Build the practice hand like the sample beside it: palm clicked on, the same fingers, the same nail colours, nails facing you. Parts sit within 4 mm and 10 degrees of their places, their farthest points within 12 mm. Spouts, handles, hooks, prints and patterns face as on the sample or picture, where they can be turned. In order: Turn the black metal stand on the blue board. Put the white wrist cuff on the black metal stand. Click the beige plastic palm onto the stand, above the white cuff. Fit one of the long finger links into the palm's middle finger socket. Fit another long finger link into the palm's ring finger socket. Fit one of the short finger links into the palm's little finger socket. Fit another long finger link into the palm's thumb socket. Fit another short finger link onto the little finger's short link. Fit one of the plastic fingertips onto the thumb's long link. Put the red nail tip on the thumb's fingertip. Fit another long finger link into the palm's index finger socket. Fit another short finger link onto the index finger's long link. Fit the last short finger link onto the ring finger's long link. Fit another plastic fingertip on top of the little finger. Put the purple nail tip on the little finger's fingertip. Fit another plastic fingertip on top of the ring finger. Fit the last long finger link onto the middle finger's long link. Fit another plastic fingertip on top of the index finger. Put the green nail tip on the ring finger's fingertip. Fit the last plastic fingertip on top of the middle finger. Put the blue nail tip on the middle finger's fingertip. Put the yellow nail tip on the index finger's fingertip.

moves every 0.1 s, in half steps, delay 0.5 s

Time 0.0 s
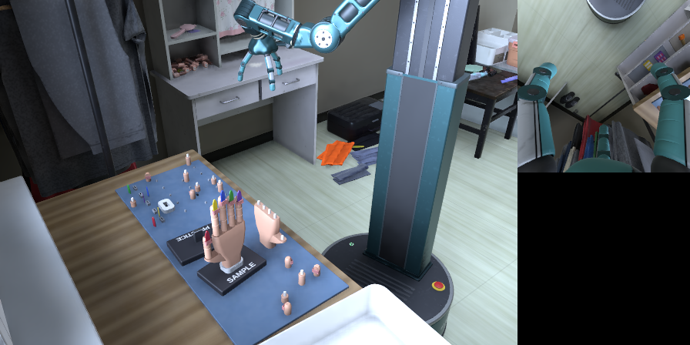C532 R500642627500600500434500425148t500416653i573542653m427542653e548595588

hold
R504500497498494500500t500506500i495497500m505497500
R508500490498482502500t500512500i490494500m510494500
R515502483496470503500t500511500i490494500m510494500
R524504475495460503500t500508500i491495500m509495500
R533506469492452502500t500506500i491495500m509495500
R538508464494446501500t500505500i491495500m509495500
R539510462496444501500t500506500i491495500m509495500
R541510461496444503500t500507500i491495500m509495500
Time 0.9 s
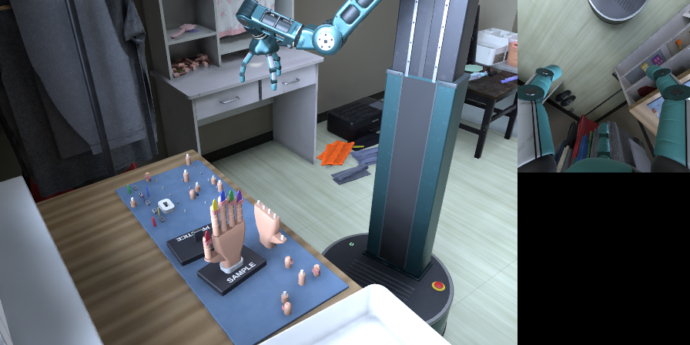C532 R501642625499600499441499419134t500425653i565537653m435537653e550597587

R541508461498444502500t500508500i490494500m510494500
R541508459502444502500t500508500i490494500m510494500
R540506457505444503500t500508500i490494500m510494500
R540504457505444503500t500508500i490494500m510494500
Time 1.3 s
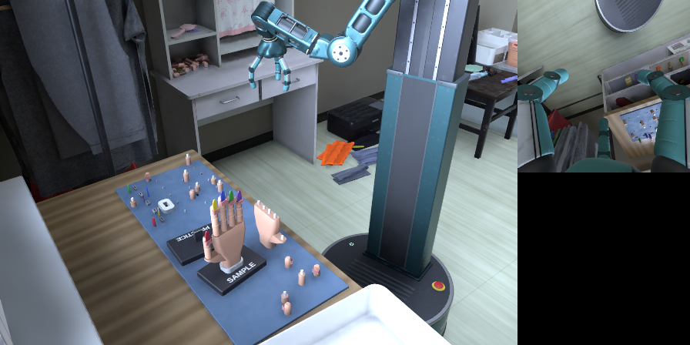C532 R508643618499600494474494404111t500433653i554531653m446531653e560604582

R542502455505444503500t500508500i489494500m511494500
R542502453505444503500t500510500i489494500m511494500
R540502453505448503500t500512500i489493500m511493500
R538502456502454502500t500512500i490494500m510494500
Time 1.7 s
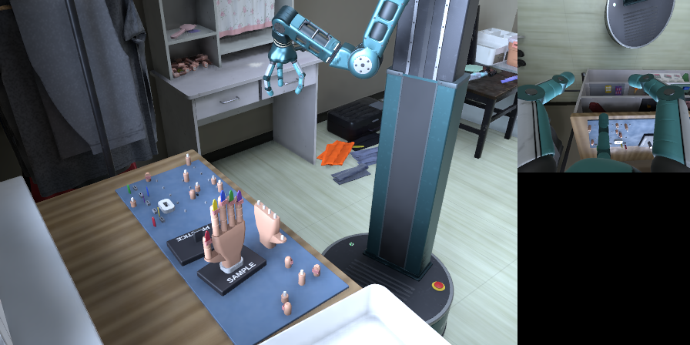C532 R517645610500600494516494402087t500443653i542524653m458524653e575611575

R531504463502462500500t500513499i494497499m506497499
R525504471500470500500t500513499i496498499m504498499
R518504480500478498500t500502499i496498499m504498499
R510502488500488498500t500502499i492496498m508496498
